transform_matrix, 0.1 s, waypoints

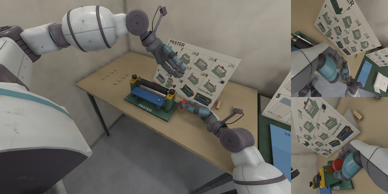R 642 219 873, -23 97 -1, 79 18 -58, 46, tips 21 25 153, 33 92 154, 8 92 154. L 623 284 1062, 8 -93 -37, -47 -36 81, 40, tips 21 -28 153, 34 -88 154, 9 -88 155. Base. Head 47 45. Camera 205 59 1348, 48 51 -71, 73 -69 0
right matrix: 0.563 0.795 -0.226 0.642 0.138 0.179 0.974 0.219 0.814 -0.580 -0.009 0.873; gripper: 0.046; thumb: 0.021 0.025 0.153; index: 0.033 0.092 0.154; middle: 0.008 0.092 0.154
left matrix: 0.879 -0.469 0.082 0.623 -0.106 -0.361 -0.927 0.284 0.465 0.806 -0.367 1.062; gripper: 0.040; thumb: 0.021 -0.028 0.153; index: 0.034 -0.088 0.154; middle: 0.009 -0.088 0.155
base: 0.000 0.000 0.000
head: 0.816 0.785

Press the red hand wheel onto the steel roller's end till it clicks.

right matrix: 0.560 0.788 -0.254 0.640 0.138 0.214 0.967 0.225 0.817 -0.577 0.010 0.871; gripper: 0.031; thumb: 0.024 0.067 0.140; index: 0.031 0.070 0.149; middle: 0.008 0.070 0.147
left matrix: 0.879 -0.469 0.082 0.622 -0.106 -0.361 -0.927 0.284 0.465 0.806 -0.367 1.063; gripper: 0.041; thumb: 0.021 -0.027 0.153; middle: 0.009 -0.089 0.155
head: 0.808 0.785
